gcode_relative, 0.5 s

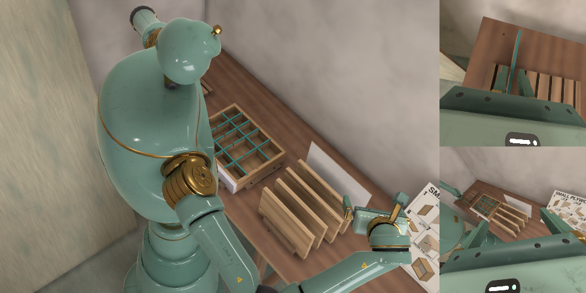R 458 -334 570, 28 79 -55, 94 -34 -1, 110. L 13 615 71, -31 57 -76, 88 47 -1, 22. Base. Camera -49 -840 1566, 14 59 -80, 98 -18 4

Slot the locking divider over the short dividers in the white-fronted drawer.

T2 G91 G1 X0.5 Y1.1 Z-23.7 A0.6 B-0.2 C0.0 S22.2
